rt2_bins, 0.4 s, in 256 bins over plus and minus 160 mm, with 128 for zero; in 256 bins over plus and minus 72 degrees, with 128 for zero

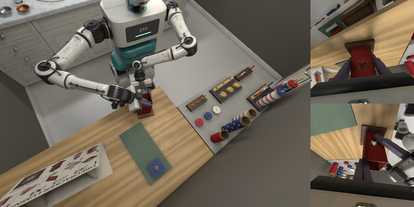R 482 -130 1011, 17 61 -77, -97 25 -2, 2. L 436 -136 918, 67 -17 -72, 24 97 0, 73. Base. Camera 750 -334 1762, -31 29 -91, 49 86 10

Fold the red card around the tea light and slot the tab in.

0 128 128 128 128 128 128 254 128 128 128 129 128 128 66 128 128 128
